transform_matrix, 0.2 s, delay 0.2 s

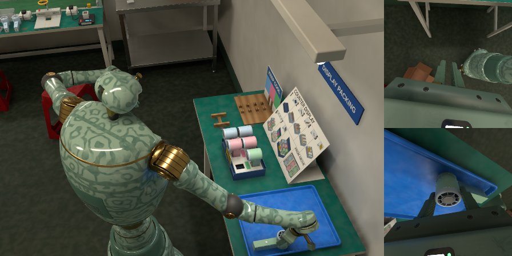R 266 -631 50, 4 31 -95, -99 13 0, 57. L 454 316 213, 22 -37 -90, -87 -50 0, 14. Base. Camera -567 -765 1489, 57 41 -71, 56 -83 -2
right matrix: -0.130 -0.991 0.038 0.266 -0.942 0.135 0.307 -0.631 -0.309 0.004 -0.951 0.050; gripper: 0.057
left matrix: 0.451 -0.865 0.218 0.454 -0.783 -0.501 -0.369 0.316 0.428 -0.005 -0.904 0.213; gripper: 0.014
base: 0.000 0.000 0.000

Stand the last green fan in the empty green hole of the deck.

right matrix: -0.130 -0.991 0.039 0.267 -0.942 0.135 0.306 -0.631 -0.308 0.003 -0.951 0.050; gripper: 0.047
